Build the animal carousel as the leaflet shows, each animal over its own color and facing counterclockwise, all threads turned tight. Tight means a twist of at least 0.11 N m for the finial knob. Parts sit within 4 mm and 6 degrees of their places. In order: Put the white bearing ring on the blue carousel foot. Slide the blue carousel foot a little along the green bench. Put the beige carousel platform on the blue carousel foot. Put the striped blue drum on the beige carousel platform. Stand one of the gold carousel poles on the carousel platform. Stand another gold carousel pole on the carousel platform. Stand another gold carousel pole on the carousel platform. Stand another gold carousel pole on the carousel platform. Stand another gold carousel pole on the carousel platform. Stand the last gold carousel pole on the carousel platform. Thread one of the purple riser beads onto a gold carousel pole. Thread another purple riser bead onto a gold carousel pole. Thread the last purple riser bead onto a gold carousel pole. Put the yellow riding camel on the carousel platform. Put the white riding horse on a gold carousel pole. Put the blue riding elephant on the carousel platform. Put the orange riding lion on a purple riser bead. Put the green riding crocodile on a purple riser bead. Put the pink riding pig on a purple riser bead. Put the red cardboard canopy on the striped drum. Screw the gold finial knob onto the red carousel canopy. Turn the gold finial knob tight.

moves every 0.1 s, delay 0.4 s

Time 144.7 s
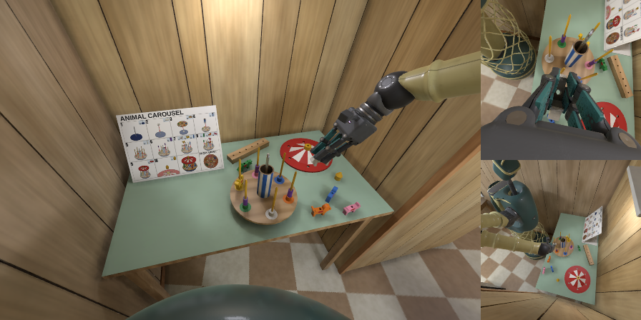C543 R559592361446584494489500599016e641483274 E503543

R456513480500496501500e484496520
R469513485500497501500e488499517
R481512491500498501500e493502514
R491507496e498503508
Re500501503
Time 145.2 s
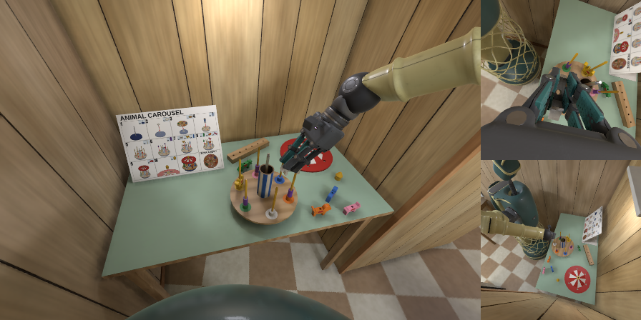C543 R533592349447584489480500598016e630476278 E503543

hold
R500500500
hold
hold
R500500500
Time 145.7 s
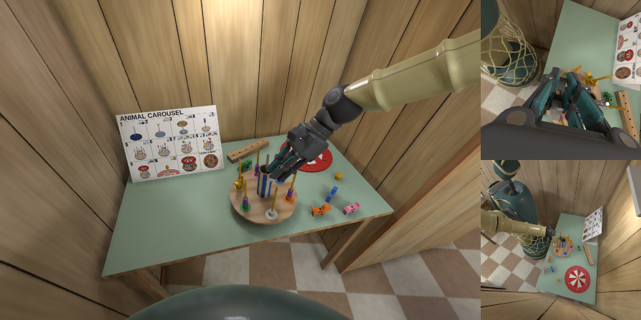C543 R526596345447584487477500597016e625476284 E503543

R500501500
hold
hold
hold
R499504500
R498510500
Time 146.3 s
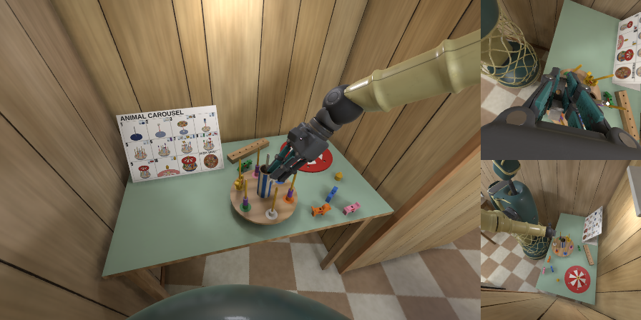C543 R527597345447584487477500597016e626476284 E503543

R498513500
R499513500
R500512500
R500512500
R500512500
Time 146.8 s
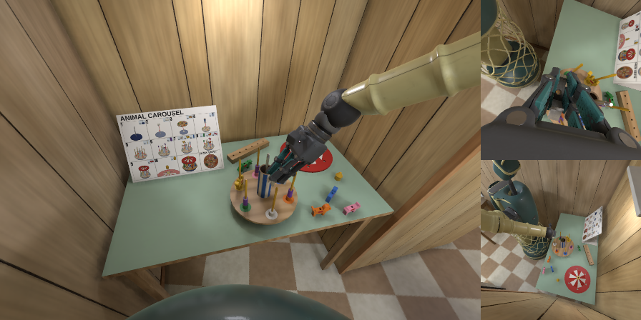C543 R526600345447584487477500597016e625476286 E503543

R500512500
R500514500e502508510
R499518499
R500526500
R500536500
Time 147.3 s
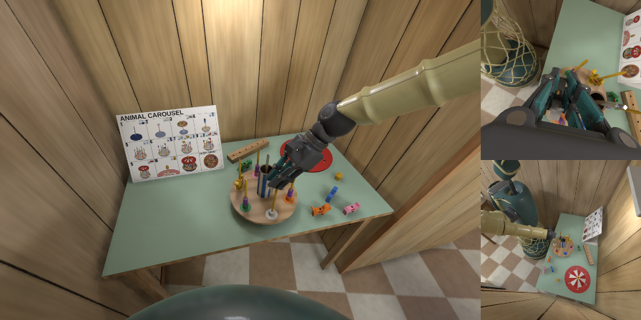C543 R526606345447584487477500597016e625479291 E503543

R499542500
R500544500
R500541500e500525528
R500534499
R500524499
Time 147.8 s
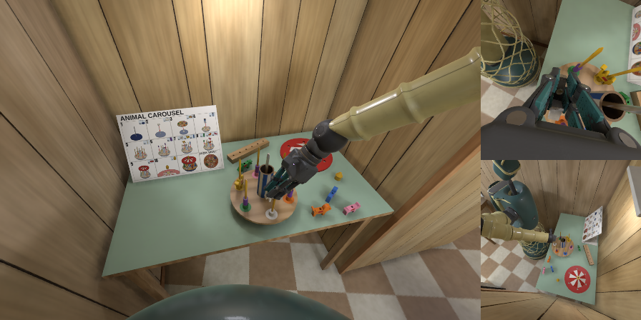C543 R526621345447584487477501597016e624485300 E503543

R500515500500501500520
R500507500
hold
hold
hold
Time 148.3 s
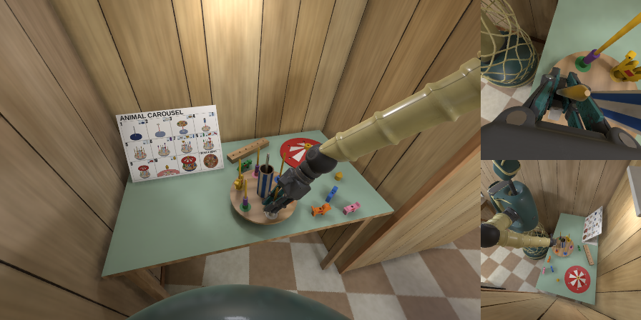C543 R526639345446583487477500597016e623497314 E503543

hold
hold
R500490500
R499478500
R499464499
R499453500e503472467
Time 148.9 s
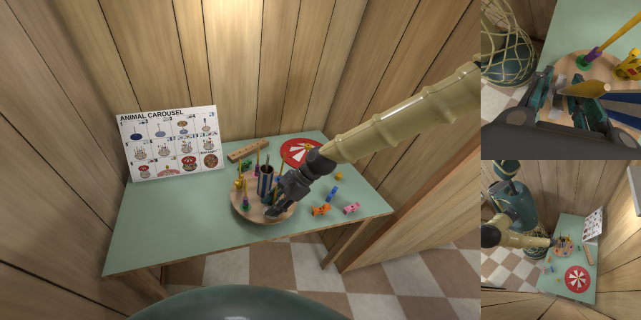C543 R526640345446583487478500597036e623498315 E503543

R500445500e504471461
R501444500500499500500e503472460
R504447502500496498500e502476464
R510455505500493497500e502483470
R525471511501490496500e506492480
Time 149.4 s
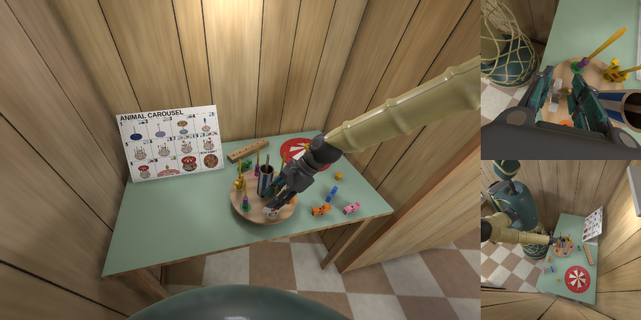C543 R526626345446584488478500598036e624489305 E503543

R539486517501488495500e510501489
R547501521501488495500
R551512523501489496500
R552519523502490496500e515517508
R552523522502490495500e514518511
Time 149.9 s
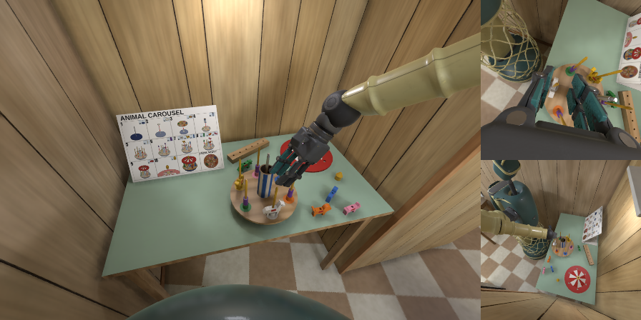C543 R532601348451586484469500595036e626478287 E503543

R551525521502490495500
R549526522502491496500
R548528521502491496500e511519513
R548531520503491496500e511521514
R546535519503491496500e509521516
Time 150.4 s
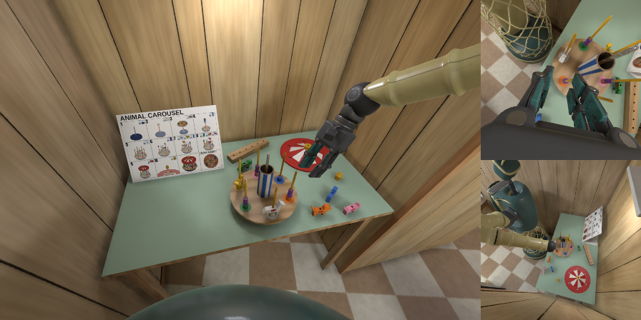C543 R558606359461590478451500587036e634485289 E503543

R542539518503490495500e506522519
R533542515503490495500e503522521
R524543511503491496500e501521521
R514536505503493497500
R506526502502495498500
